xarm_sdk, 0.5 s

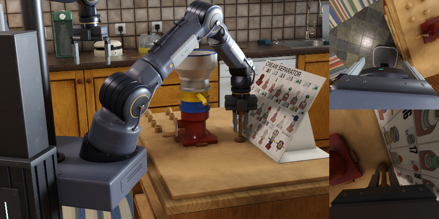R 520 -451 846, 0 0 -100, 26 -97 -1, 25. L 374 50 1107, 0 0 -100, 0 -100 0, 110. Base. Camera -998 -660 1328, 92 30 -26, 30 -95 -4
right.set_servo_cartesian([520.0, -450.8, 845.9, -179.7, 0.1, 15.0])
right.set_gripper_position(195)
left.set_servo_cartesian([373.8, 49.8, 1107.0, -179.9, 0.1, 0.0])
left.set_gripper_position(850)
base.move(0.0, 0.0, 0.0)

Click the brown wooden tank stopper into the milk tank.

right.set_servo_cartesian([519.7, -450.8, 845.7, -179.9, 0.1, 15.1])
right.set_gripper_position(0)
left.set_servo_cartesian([373.9, 49.9, 1107.0, -179.9, 0.0, 0.0])
base.move(0.1, 0.1, 0.0)
